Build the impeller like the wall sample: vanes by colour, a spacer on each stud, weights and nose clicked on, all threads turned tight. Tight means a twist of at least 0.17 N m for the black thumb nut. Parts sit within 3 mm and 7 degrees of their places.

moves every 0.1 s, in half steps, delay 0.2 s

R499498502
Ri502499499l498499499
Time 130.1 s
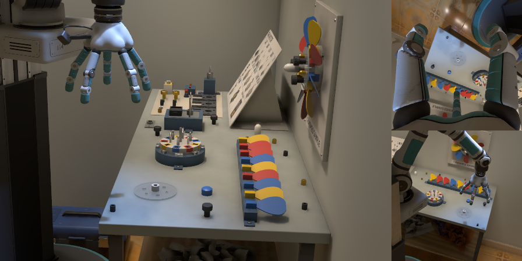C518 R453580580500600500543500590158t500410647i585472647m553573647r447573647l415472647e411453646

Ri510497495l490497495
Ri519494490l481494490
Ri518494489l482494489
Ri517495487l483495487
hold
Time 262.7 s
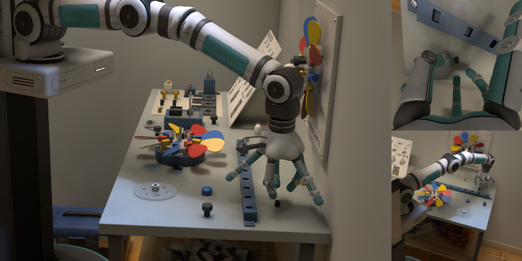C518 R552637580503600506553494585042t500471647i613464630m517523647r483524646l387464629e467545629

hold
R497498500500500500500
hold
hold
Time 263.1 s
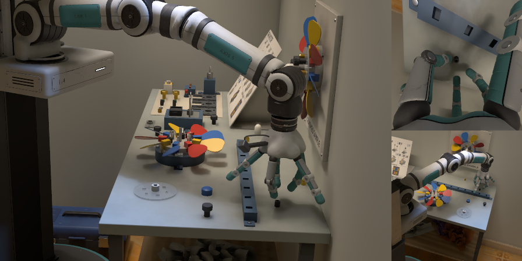C518 R552636580502600504552495585043t500471647i613464630m517523647r483524647l387464629e467545629

R496504499t500502500m498498500r501499500
R494512498t500506500m496495500r503496500
R494522498
R496526499t500506500m496495500r503496500
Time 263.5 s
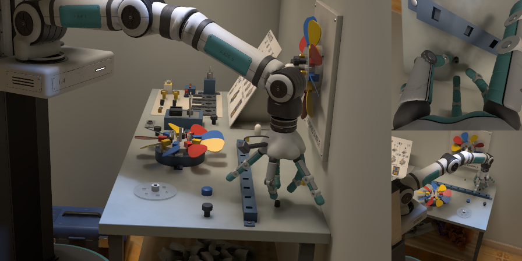C518 R552638580502600505553495585038t500473647i613464630m516522647r484523647l387464629e467546629

R497526500t500506500m496495500r503496500
R497520500t500506500m496495500r503496500
Rt500506500m496495499r503496500
R497502500t500506500m496494499r503496500
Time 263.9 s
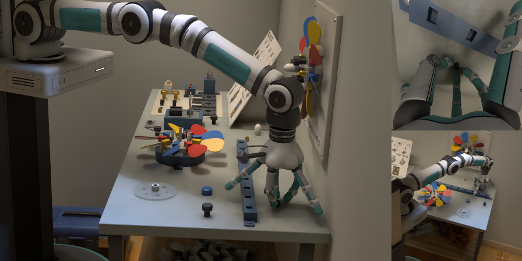C518 R552644580502600505553495585024t500481647i613464630m511516647r487518647l387464629e468550629

Rt500506500r503496500
Rt500506500m497496500r503495500
Rt500506500m497496500r503495500
Rt500501499m500500499r504495499
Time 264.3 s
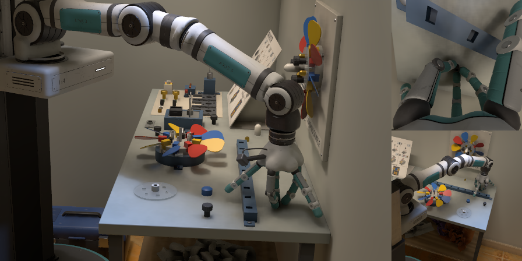C518 R552644580502600505553495585012t500488648i613464630m508511647r490513647l387464629e468550629

R497494500t500503498m499497498r501499499
R497474500t500508496i499500500m496494497r503496497l502500502
R497444500t500511494i496501504m494492496r504495496l506502505
R497416500i494502505r504494496
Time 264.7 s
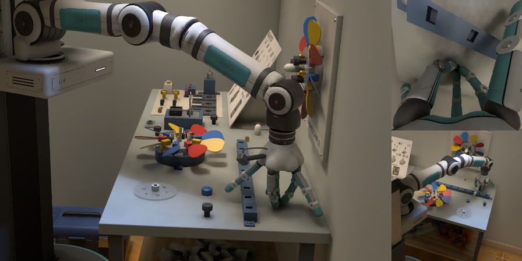C518 R552642580502600505553495585009t500489647i612464630m508510647r492511647l387464629e468549629

R495402504t500509495i494502505m494492495l506502505
R489418512500494500500i494502505l506502505
R481446523500488500500i494502505r505494496l506502505
R466474542500478500500i494502504l506502504
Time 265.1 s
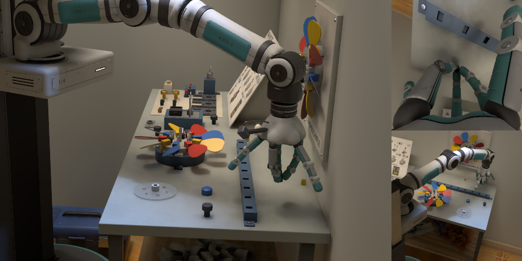C518 R551624581503600504551495586008t500490647i605466636m507510648r492511647l395466636e466535630

R453488560500468500500i494502504l506502504
R442496574500460500500i495501503l507502504
R435498584499456502500i494502503l507502504
R431498590499454502500l506502503
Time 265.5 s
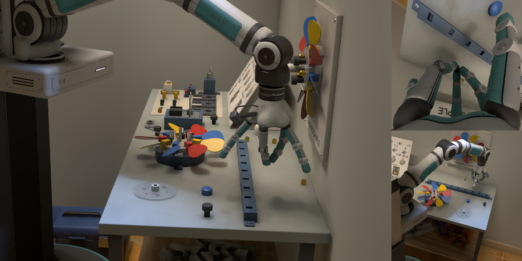C518 R542621593502600504531495595008t500490647i599468640m507510648r492511647l402468641e460516636

R429498592500452503500t500510495i495502503m493491494l505502503
R428500591502452501500t500511494i495502502m493490493r506493495l504501502
R429500592502452501500t500512493m492490492r507492494
R429498592502452501500
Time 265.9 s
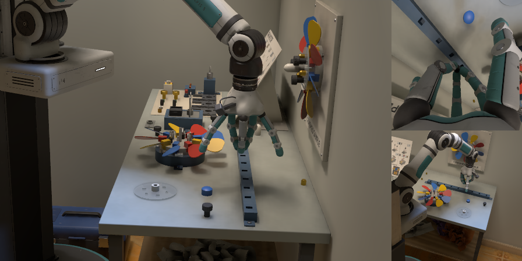C518 R527621612500600504496496600008t500490647i592470644m507510647r492511647l409471644e452499646

R429498592502452501500t500510494m493491494r506493496
R429498592502452501500t500509495m494492495r505494496l501501500
R429498589502452501500t500508495r505495496
R434498583502456501500
